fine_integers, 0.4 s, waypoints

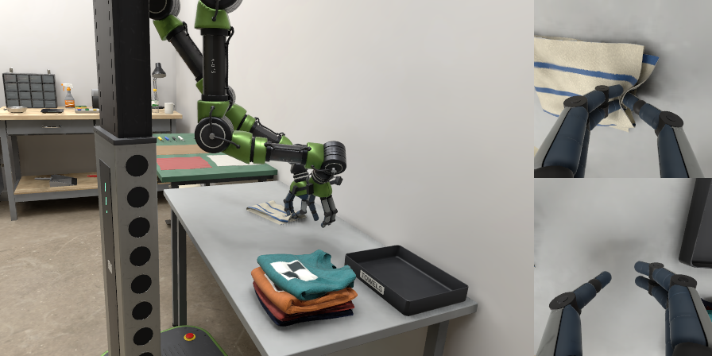R 398 -335 908, 18 0 -98, -3 -100 -1, 32, tips 0 -25 145, 12 24 146, -12 24 146. L 487 -81 824, -4 28 -96, 15 -95 -28, 0, tips 0 8 143, 12 -8 145, -12 -8 145. Base. Camera -447 -1231 1372, 55 79 -27, 83 -56 5
39805,-33509,90778,-31214,470,-2764,3177,0,-2487,14512,1152,2396,14628,-1151,2404,14648,48737,-8109,82419,-28497,-2224,338,0,0,787,14307,1151,-820,14483,-1151,-829,14508,0,0,0

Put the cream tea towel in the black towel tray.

39804,-33492,90780,-31214,471,-2758,3196,0,-2427,14520,1151,2344,14632,-1152,2360,14655,48944,-9829,82361,-30754,-2383,90,2193,0,1927,14529,1151,-1816,14628,-1151,-1812,14641,-2,13,0
